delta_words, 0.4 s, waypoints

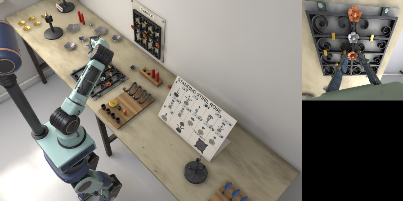R -373 1409 1319, -13 99 7, -50 -1 -87, 34. Base. Camera 1468, 0 80 60, 100 0 0

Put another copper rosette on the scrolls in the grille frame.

R down 9 close 10 B500500500
